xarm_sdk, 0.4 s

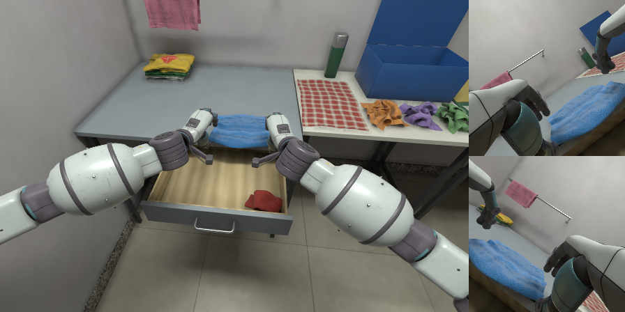R 854 -44 842, 58 7 -81, 80 12 58, 55, tips 21 20 153, 30 95 154, 6 96 154. L 850 173 841, 58 -8 -81, -80 12 -59, 55, tips 22 -20 153, 30 -96 154, 6 -96 154. Base. Head 7 45. Camera 229 10 1355, 71 9 -70, 12 -99 0
right.set_servo_cartesian([853.7, -43.6, 841.5, 144.3, 0.7, 98.2])
right.set_gripper_position(391)
right.move_thumb(21.2, 20.5, 153.0)
right.move_index(29.6, 95.3, 154.5)
right.move_middle(5.7, 95.9, 154.5)
left.set_servo_cartesian([850.0, 173.5, 841.5, -144.2, 0.4, -98.3])
left.set_gripper_position(394)
left.move_thumb(21.6, -20.4, 152.9)
left.move_index(29.8, -95.7, 154.3)
left.move_middle(5.8, -96.2, 154.5)
base.move(0.0, 0.0, 0.0)
head.move(6.9, 44.6)

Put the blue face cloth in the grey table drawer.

right.set_servo_cartesian([858.2, -43.4, 810.9, 137.2, 0.6, 97.9])
right.move_thumb(21.4, 20.0, 153.0)
right.move_index(29.7, 95.5, 154.5)
right.move_middle(5.7, 95.7, 154.3)
left.set_servo_cartesian([854.3, 172.2, 811.3, -136.9, 0.6, -98.2])
left.set_gripper_position(392)
left.move_thumb(21.7, -20.3, 152.9)
left.move_index(29.8, -95.8, 154.2)
left.move_middle(5.8, -96.5, 154.5)
